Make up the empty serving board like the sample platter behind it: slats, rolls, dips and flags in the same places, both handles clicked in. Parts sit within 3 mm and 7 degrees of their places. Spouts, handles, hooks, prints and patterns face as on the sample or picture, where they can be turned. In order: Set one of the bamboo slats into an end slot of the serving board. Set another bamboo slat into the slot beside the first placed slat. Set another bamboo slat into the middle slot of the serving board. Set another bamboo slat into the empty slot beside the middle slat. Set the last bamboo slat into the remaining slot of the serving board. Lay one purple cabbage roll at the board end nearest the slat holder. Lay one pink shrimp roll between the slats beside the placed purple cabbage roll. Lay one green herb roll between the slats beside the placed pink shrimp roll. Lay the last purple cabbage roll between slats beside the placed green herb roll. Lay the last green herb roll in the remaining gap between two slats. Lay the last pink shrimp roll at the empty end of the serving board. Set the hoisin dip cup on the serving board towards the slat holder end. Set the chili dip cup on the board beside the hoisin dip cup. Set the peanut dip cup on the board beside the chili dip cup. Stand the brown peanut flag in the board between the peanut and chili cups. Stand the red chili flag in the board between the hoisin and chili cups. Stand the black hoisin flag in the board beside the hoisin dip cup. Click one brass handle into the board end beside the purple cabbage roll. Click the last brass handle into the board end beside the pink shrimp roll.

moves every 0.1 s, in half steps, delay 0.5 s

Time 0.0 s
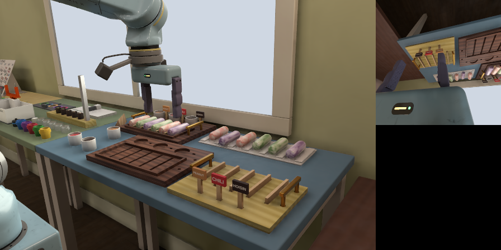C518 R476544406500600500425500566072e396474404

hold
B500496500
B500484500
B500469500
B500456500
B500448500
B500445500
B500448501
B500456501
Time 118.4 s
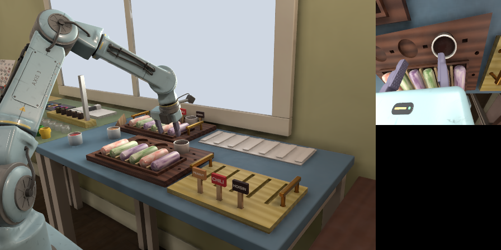C518 R482589499515596522581501442066e412501451

R404496547500486500500
R407500547499486501500
R405500546499488501500
R401500547500488500500
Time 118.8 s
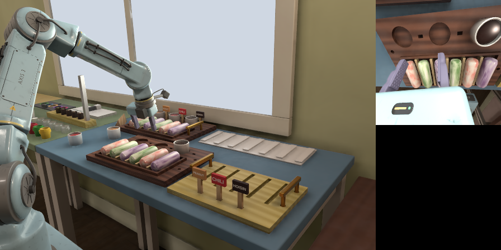C518 R458586510513596523587501451066e395500450

R404502547500488500500
R405504548500488500500
R404506547500488500500
R405508546500488500500
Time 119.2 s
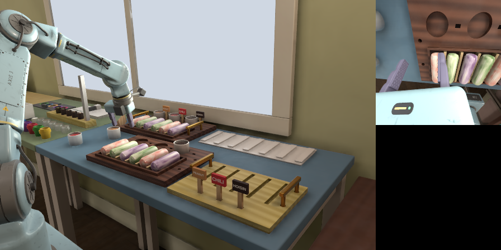C518 R440585519510597524591500458066e387501450

R404512547500486500500
R410516544500488500500
R421520538500490500500
R439520530501492499500
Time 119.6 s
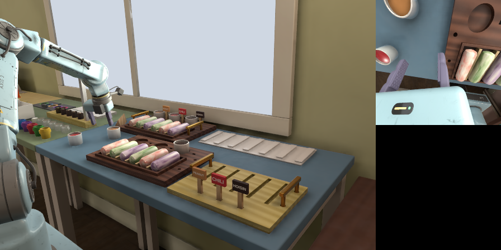C518 R418586529508597524594500467066e376505451

R461520521501494501500
R479518511
R494512503
R497504500
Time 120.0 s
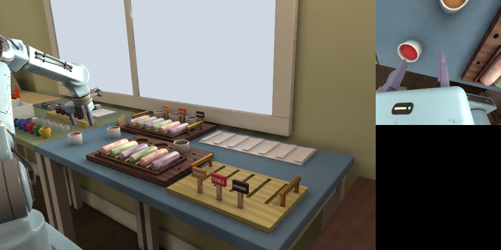C518 R394589539506597525597500477066e366514454

hold
hold
R501514499
R503530497
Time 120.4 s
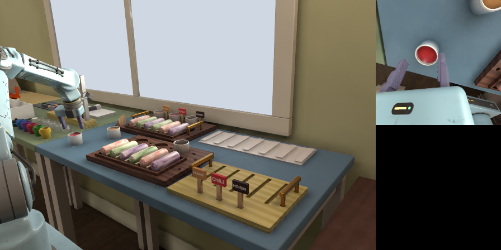C518 R387593543505597525598500480066e364518455

R501536499500500497500
R499534501
R496532502
R497526500
R497514500
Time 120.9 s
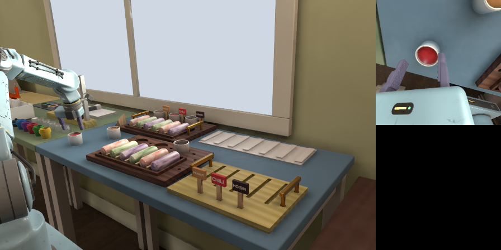C518 R387595543505597525598501480066e363519456

hold
hold
hold
R500500500500498500486
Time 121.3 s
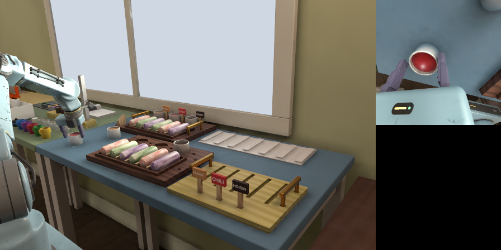C518 R386603543506597525598499480066e362522458

hold
hold
hold
R500500500500502500497
hold
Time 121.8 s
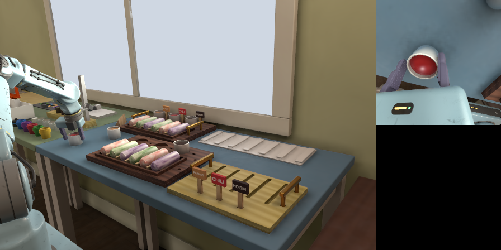C518 R386604543506597525598499480066e362522458

R500494500
R500482500
R508470497
R524462489500502503500
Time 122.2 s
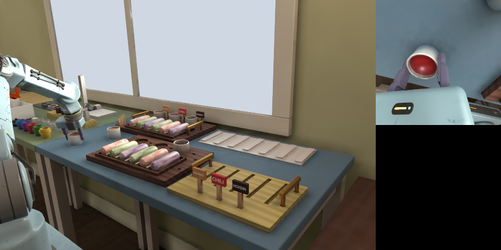C518 R386604543505597525598500481053e362522458

R547458481500508503500
R573460472499512501500
R589464463497514503500
R595470460499516504500
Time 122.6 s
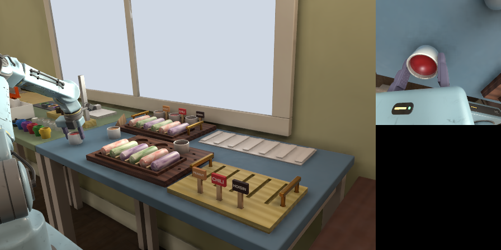C518 R386602543506597525598499480053e362522457

R601476460500516503500
R601482460499516501500
R601484460497516503500
R598488460497516503500
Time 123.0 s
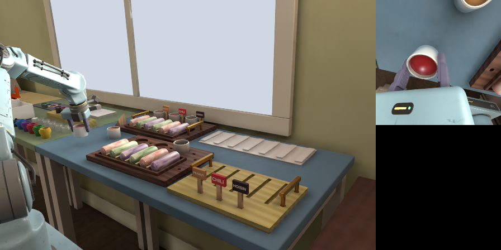C518 R399593538506597524597501474053e369513454

R601492460497516503500
R599494458499516504500
R601498460500516503500
R602502458499516501500
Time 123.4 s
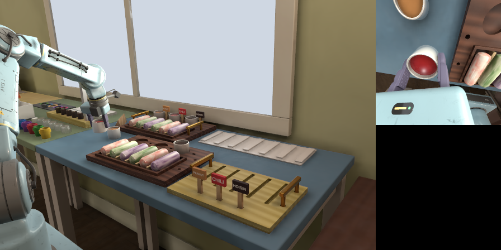C518 R421588530507597523593502462053e380507453

R599510458497516503500
R596516461499516501500
R587526466499514501500
R567536472499510501500
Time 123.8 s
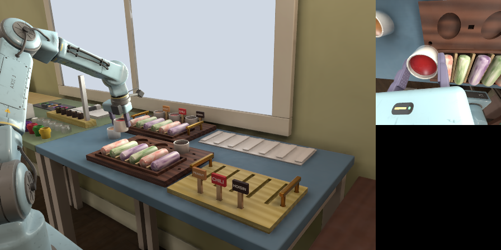C518 R440586522507598521588504453053e388505454

R545538482499506501500
R522530491
R507520498
R501508499
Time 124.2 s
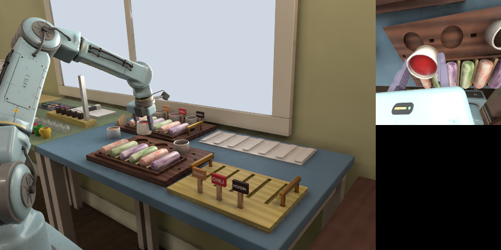C518 R463588513508598519581505442053e401506456

hold
hold
hold
R499506499
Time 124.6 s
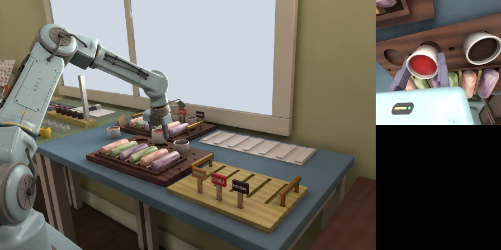C518 R474596509507598517578505438053e409510459

R499512499500502500500
R500510500
R503506500
R503506500501500496500
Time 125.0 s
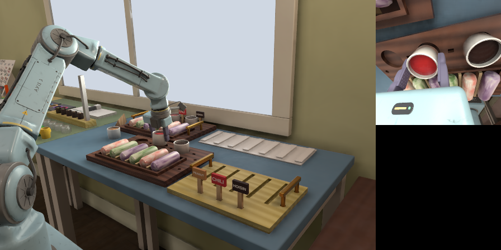C518 R474597509508598517578505438053e409510459

R500506500504500490500
R497506500505500489500
R499506499504500490500
R499506499
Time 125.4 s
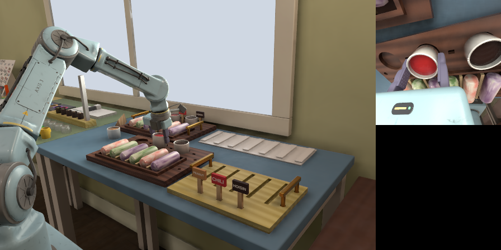C518 R474599509508598517578505437053e409511460

R499502499
hold
hold
R500500500500500500513
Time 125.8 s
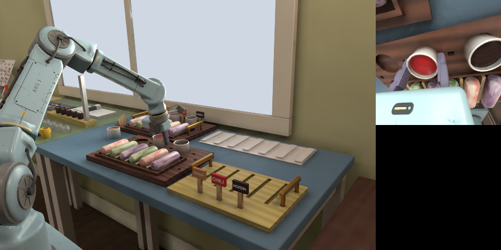C518 R474601509514597520578502437053e407511460

hold
hold
hold
R500494500
R501482499
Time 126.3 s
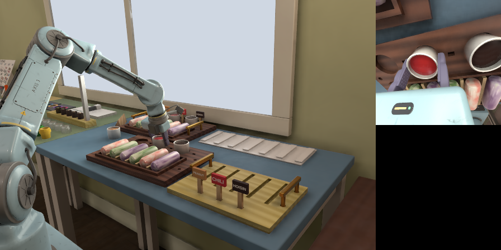C518 R474601509516597520578501437053e406511460

R503472497
R501468499
R495466506500498500500
R484466518500496500500
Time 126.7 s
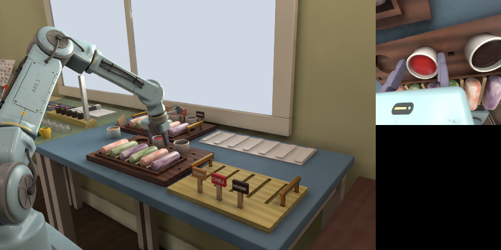C518 R474601509516597520578501437066e406511460

R466470534500494500500
R445474553500490500500
R430480566500486500500
R426486570500484500500
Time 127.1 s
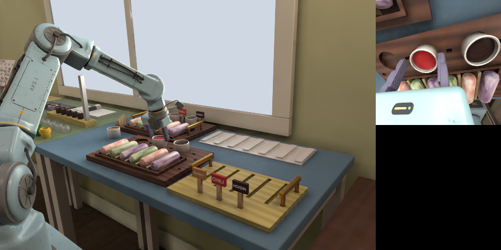C518 R474596509516597521578501437066e405509458

R426492570500484500500
R425496572500486500500
R425498572500486500500
R425502572500484500500
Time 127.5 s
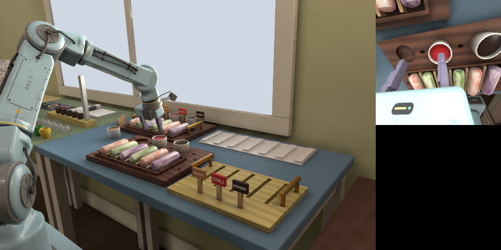C518 R467589516515597521581501441066e401508457

R425506572500484500500
R426510570501484499500
R433514563501486499500
R442518553500490500500
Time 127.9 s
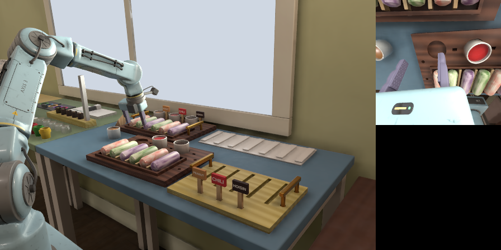C518 R450587531512597523587501451066e393512460

R457522540500492500500
R480520522
R492514509501498501500
R497506503
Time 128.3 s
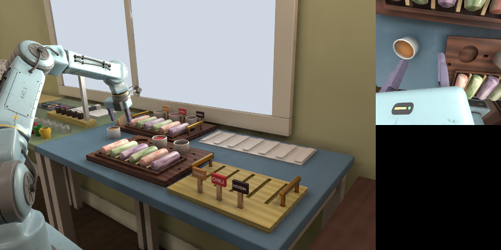C518 R433588547510597524592500462066e388520465

hold
hold
R503514497
R503530497
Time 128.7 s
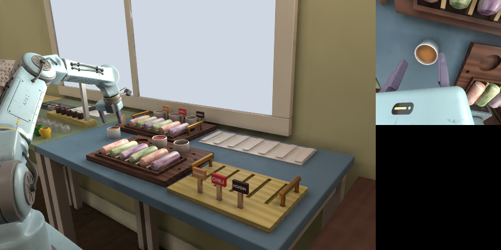C518 R423593556509597525595500467066e387528469

R501536499499500499500
R499534501
R496532502
R496528502
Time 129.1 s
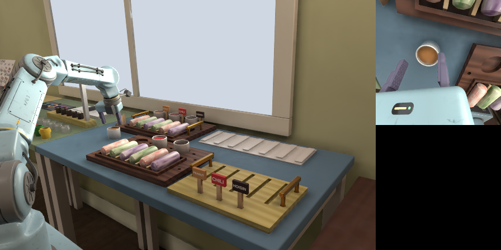C518 R423593556508596525595501468066e387529469

R496514502
hold
R500500500
hold
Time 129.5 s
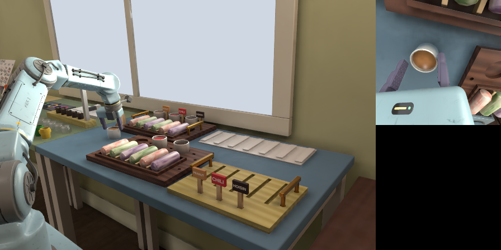C518 R423600555508597524595500468066e386531471

R500500500500500500486
hold
hold
hold
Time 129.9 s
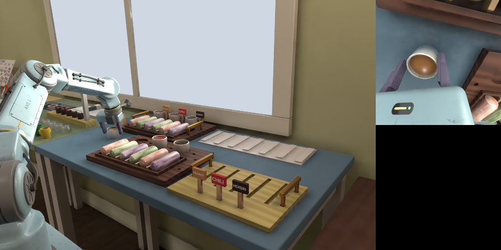C518 R422604556508597524595500468066e386533471

R500500500500500500497
hold
R501498499
R501488499
R501476499
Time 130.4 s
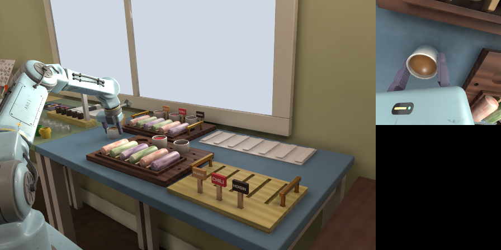C518 R422604556508597524595500468054e386533471

R510470490501502501500
R525470477500508503500
R542472458497514503500
R556478443496518504500
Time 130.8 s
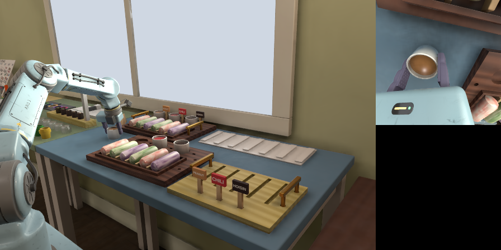C518 R422604556508597524595500468054e386533471

R566484433497520506500
R571488430497522506500
R568494430496522504500
R566500433496522504500
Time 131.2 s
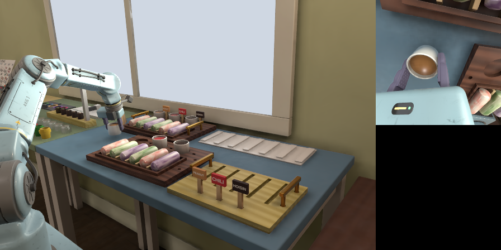C518 R426597552508597524593501464054e387526468

R556506443497520506500
R545508455499516504500
R529512472499510501500
R515512484
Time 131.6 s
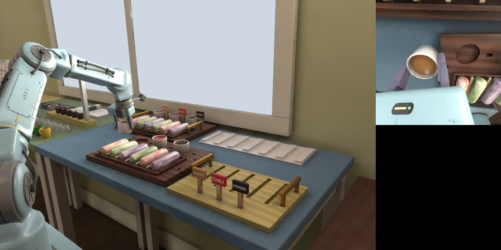C518 R439594539508597521587503452054e390520465

R507508493
hold
hold
hold
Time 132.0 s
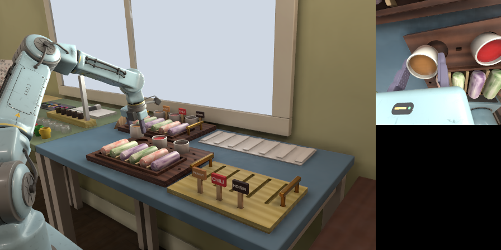C518 R452596526508598517579505439054e396515463

R499506499500502500500
R499514499
R501512501
R504506501
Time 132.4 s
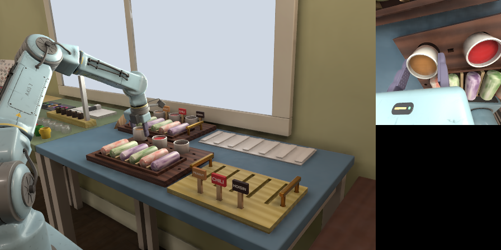C518 R454597525508598517578504438054e396516463

R503506500501500496500
R499508499504500493500
R496508499505500491500
R499506499504500490500
hold
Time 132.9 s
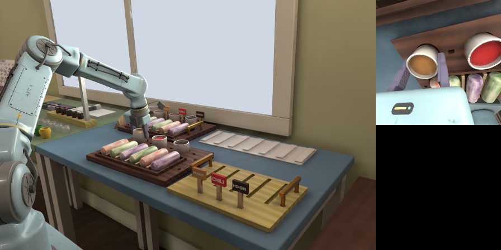C518 R454599525508598517578504437054e396517464

R500502500501500499500
hold
hold
R500502500500500500510
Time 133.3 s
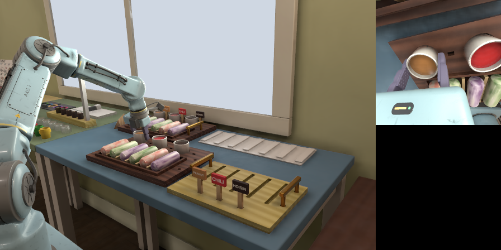C518 R454601525514597519578502437054e393517464

hold
R500500500
hold
R500498500
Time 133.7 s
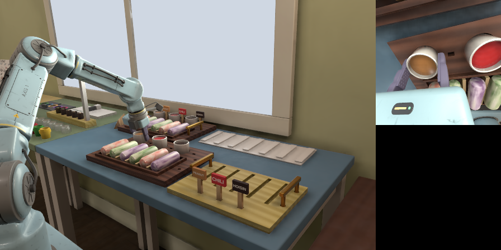C518 R454601525515597520578501437054e392517464

R501488499
R503476497
R503468497
R503466497500498500500
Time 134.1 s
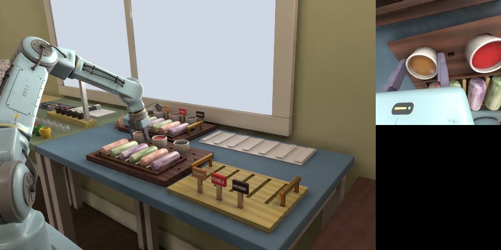C518 R454601525515597520578501437064e392517464

R507462487500494500500
R513460471499488499500
R525462450499478499500
R532468434497470500500
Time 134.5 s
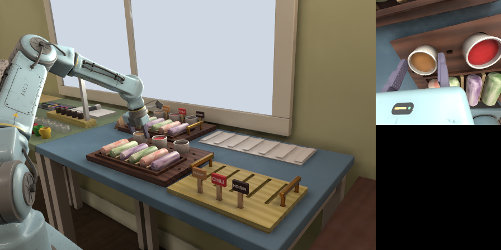C518 R454597524515597520578501437064e392515462

R537472425497466500500
R536476421497464500500
R536480421497466500500
R537484422497466500500
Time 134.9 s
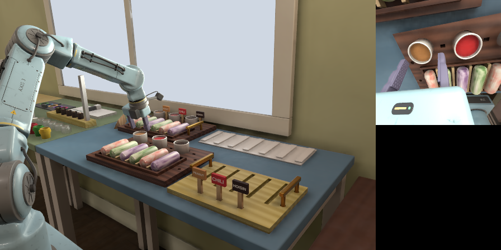C518 R456590520514597521582500443064e393510458

R536488424497466500500
R537488422497464500500
R536490421497464500500
R536492421497466500500
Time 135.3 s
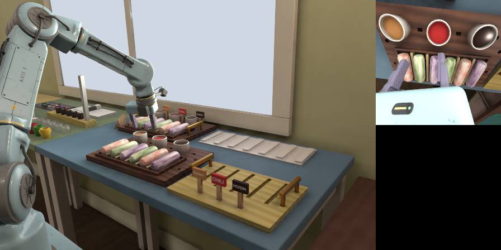C518 R465583503509597523594499467064e403497447

R537492422497466500500
R537492422497464500500
R537494422497466500500
R537496420497466500500
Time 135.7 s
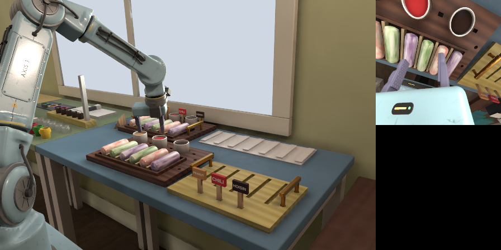C518 R474580484502597523600498497064e415487433

R536498421497464500500
R536498421497464500500
R536500421497464500500
R538502421496464499500
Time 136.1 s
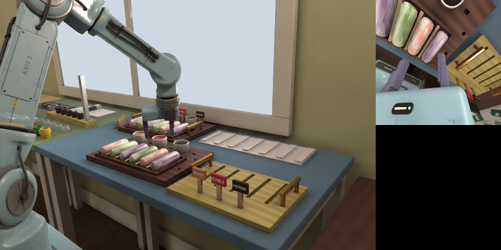C518 R481578469497598522598498521064e422484426

R537506422497466500500
R534508425497466500500
R530512435499470499500
R525516447499476499500
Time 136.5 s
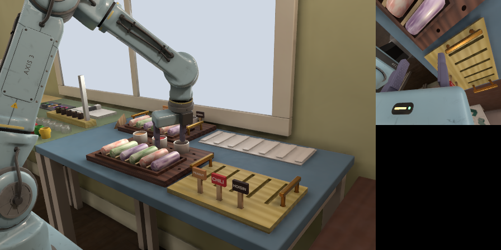C518 R491578449491598518587499549064e431483417

R516520466497486500500
R508518483497492500500
R503510491500496500500
hold
